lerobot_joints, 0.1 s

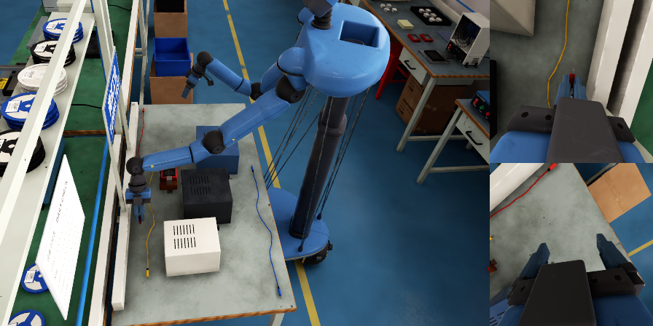R joints -11 27 97 -4 -102 9, 640 -126 185, 39 0 -92, 0 -100 0, 94. L joints 35 48 37 -23 -82 82, 545 641 65, -16 36 -92, 91 41 0, 10. Torso joints 665. Base. Camera -24 1513 1352, 14 -71 -69, -96 -27 9
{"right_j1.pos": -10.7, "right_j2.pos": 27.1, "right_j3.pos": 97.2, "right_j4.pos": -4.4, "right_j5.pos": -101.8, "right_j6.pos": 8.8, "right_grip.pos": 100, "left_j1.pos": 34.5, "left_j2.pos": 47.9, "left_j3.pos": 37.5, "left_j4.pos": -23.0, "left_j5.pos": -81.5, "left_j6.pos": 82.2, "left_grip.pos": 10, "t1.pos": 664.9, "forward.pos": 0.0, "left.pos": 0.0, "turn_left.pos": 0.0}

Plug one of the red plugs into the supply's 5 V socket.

{"right_j1.pos": -10.8, "right_j2.pos": 27.1, "right_j3.pos": 97.3, "right_j4.pos": -4.4, "right_j5.pos": -101.8, "right_j6.pos": 8.9, "right_grip.pos": 100, "left_j1.pos": 36.5, "left_j2.pos": 42.4, "left_j3.pos": 53.2, "left_j4.pos": -19.4, "left_j5.pos": -89.9, "left_j6.pos": 73.0, "left_grip.pos": 0, "t1.pos": 665.0, "forward.pos": -0.1, "left.pos": 0.0, "turn_left.pos": 0.0}
